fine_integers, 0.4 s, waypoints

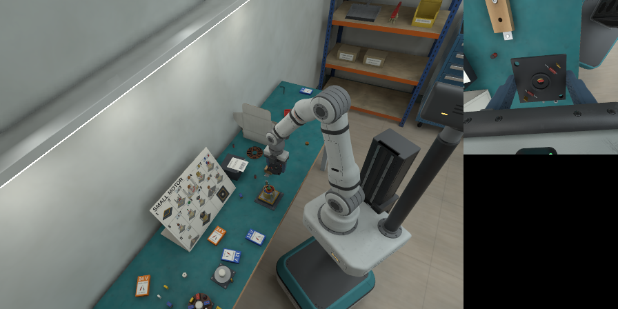R 120 -361 178, -1 0 -100, -44 90 0, 71. Base. Camera 652 353 1273, -26 -62 -74, -86 50 -11
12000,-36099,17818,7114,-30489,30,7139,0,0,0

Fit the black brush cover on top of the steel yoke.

18974,-33300,17024,7391,-30483,-79,5789,28,0,2
